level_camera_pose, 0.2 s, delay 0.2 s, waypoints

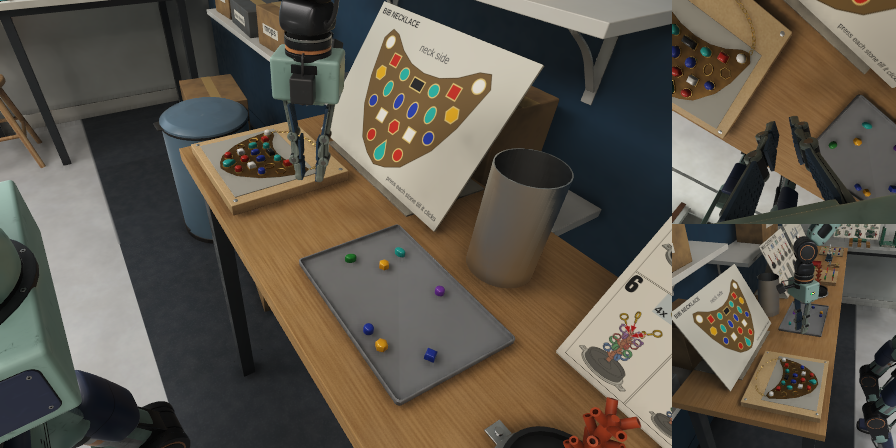R -35 383 617, -1 100 0, 99 1 -15, 20. Base. Camera 489, 1 63 77, 100 -2 0
R491596404499600500599501485020 B500500500

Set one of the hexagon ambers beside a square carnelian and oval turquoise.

R496595392499600500589501455020
